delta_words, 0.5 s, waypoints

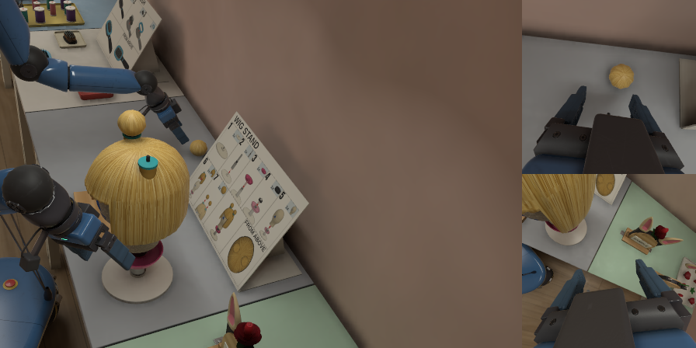R -175 776 715, 47 85 23, 83 -35 -44, 94. L -114 1001 1498, 50 84 20, 36 0 -93, 80. Base. Camera 1826, 9 60 79, 99 -15 0

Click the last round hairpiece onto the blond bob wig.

R left 2 near 3 tipaway 0 L left 2 up 3 near 2 tipaway 0 B517517473
